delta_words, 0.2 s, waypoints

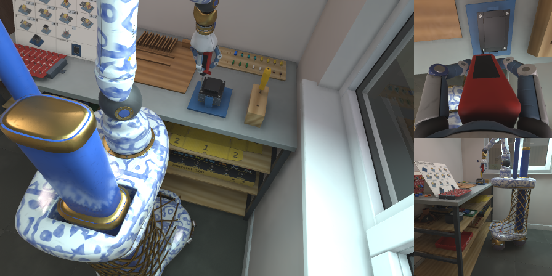R 44 559 790, 5 99 11, 67 4 -74, 35, tips 0 -28 145, 27 16 145, -15 10 142. Base. Camera 1628, 8 78 62, 99 -10 0

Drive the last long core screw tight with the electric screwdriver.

R up 4 near 4 tipnear 1 ccw 3 tipright 1 close 15t499525489i468481482m519487487 B500500500
